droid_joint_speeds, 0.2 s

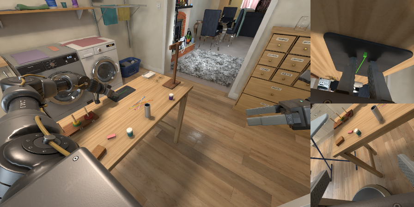R joints 91 30 -70 96 -57 35 -83, 508 -13 279, -23 83 -52, 91 0 -40, 110. L joints 51 85 -71 72 -26 11 83, 531 730 20, 70 0 -71, 0 100 0, 19. Torso joints 647. Camera 118 52 553, 61 47 -64, 61 -79 0

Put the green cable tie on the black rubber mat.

[0.00, 0.00, 0.00, 0.00, 0.00, 0.00, 0.00, 0.00, 0.00, 0.00, 0.00, 0.00, 0.00, 0.00, 0.00, 0.82, 0.000]
